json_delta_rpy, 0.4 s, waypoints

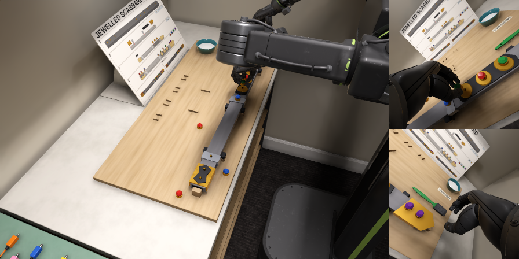R 431 -386 125, 0 0 -100, 100 1 0, 28, tips 12 19 104, 20 59 105, 6 60 105, -9 34 55, -18 33 50. L 420 -100 91, 2 -3 -100, -100 -1 -2, 11, tips 15 -28 104, 20 -52 105, 5 -51 105, -9 -36 47, -18 -35 43. Base. Camera 237 763 744, 28 -64 -71, -93 -37 -3

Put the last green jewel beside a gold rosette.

{"right": {"position": {"x": 0.1, "y": 0.2, "z": 0.1}, "thumb": {"thumb_x": -0.1, "thumb_y": 0.3, "thumb_z": 0.0}, "index": {"index_x": 0.0, "index_y": 0.1, "index_z": 0.0}, "middle": {"middle_x": -0.1, "middle_y": 0.6, "middle_z": -0.1}, "ring": {"ring_x": 0.0, "ring_y": -0.1, "ring_z": 0.0}, "little": {"little_x": 0.5, "little_y": 0.4, "little_z": -0.8}}, "left": {"position": {"x": -1.0, "y": -3.0, "z": -13.8}, "rotation": {"roll": -0.5, "pitch": -0.7, "yaw": -0.3}, "grip": 0.00, "thumb": {"thumb_x": 0.0, "thumb_y": -13.0, "thumb_z": -4.0}, "index": {"index_x": -1.7, "index_y": 7.9, "index_z": -3.0}, "middle": {"middle_x": 0.2, "middle_y": 6.1, "middle_z": -2.9}, "ring": {"ring_x": -0.1, "ring_y": -0.2, "ring_z": -0.4}, "little": {"little_x": 0.3, "little_y": 0.0, "little_z": 0.1}}, "base": {"forward": -0.1, "left": -0.1, "turn_left": 0.0}}
